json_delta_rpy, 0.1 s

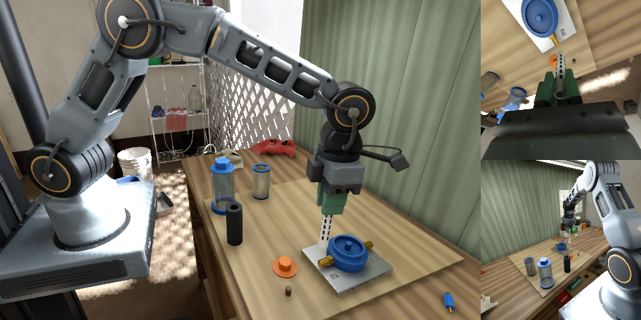R 545 -178 214, 1 0 -100, -19 -98 0, 18. Base. Camera 293 -525 497, 20 88 -43, 97 -22 -1

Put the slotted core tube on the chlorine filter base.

{"arm": {"position": {"x": 20.4, "y": 6.1, "z": 5.5}, "grip": 0.10}}
